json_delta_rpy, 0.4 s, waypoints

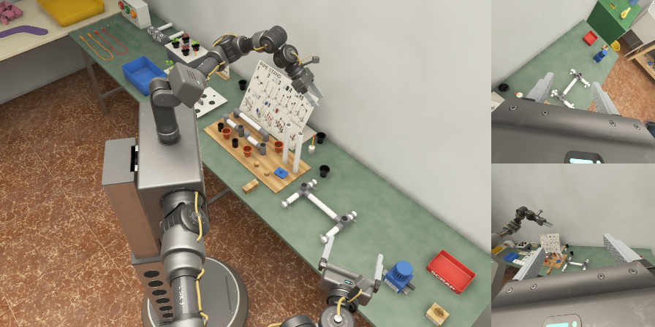R 479 -429 1411, 51 85 -11, 85 -52 -7, 110. L 607 295 1259, 55 -48 -68, -49 -85 20, 72. Base. Camera 149 -856 2294, 10 64 -76, 99 -15 0

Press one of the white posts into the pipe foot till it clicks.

{"right": {"position": {"x": 0.0, "y": 0.1, "z": 0.0}}, "left": {"position": {"x": -25.2, "y": 35.3, "z": -135.5}, "rotation": {"roll": 9.5, "pitch": -1.1, "yaw": 27.8}, "grip": 0.63}}
